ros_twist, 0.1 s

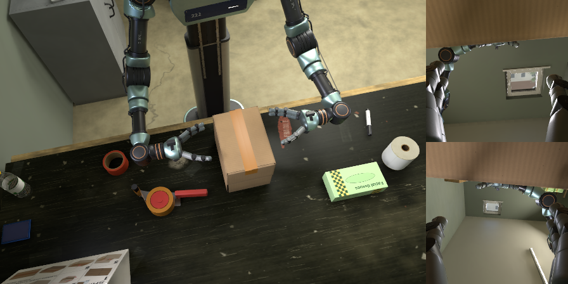R 495 -156 233, 5 100 0, -99 5 -14, 126, tips 0 -75 145, 12 74 147, -12 74 147. L 507 129 232, -5 -100 0, 99 -5 13, 126, tips 0 75 145, 12 -74 147, -12 -74 147. Base. Camera 1082 -213 1318, -47 7 -88, 25 97 -5

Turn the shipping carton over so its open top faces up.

right_twist: {linear: {x: -0.001, y: 0.002, z: -0.071}, angular: {x: 0.00, y: 0.00, z: 0.00}}
right_gripper: {position: 0.126}
right_thumb: {thumb_x: 0.000, thumb_y: 0.000, thumb_z: 0.000}
right_index: {index_x: 0.000, index_y: 0.000, index_z: 0.000}
right_middle: {middle_x: 0.000, middle_y: 0.000, middle_z: 0.000}
left_twist: {linear: {x: -0.001, y: 0.001, z: -0.071}, angular: {x: 0.00, y: 0.00, z: 0.00}}
left_gripper: {position: 0.126}
left_thumb: {thumb_x: 0.000, thumb_y: 0.000, thumb_z: 0.000}
left_index: {index_x: 0.000, index_y: 0.000, index_z: 0.000}
left_middle: {middle_x: 0.000, middle_y: 0.000, middle_z: 0.000}
cmd_vel: {linear: {x: 0.000, y: 0.000}, angular: {z: 0.00}}
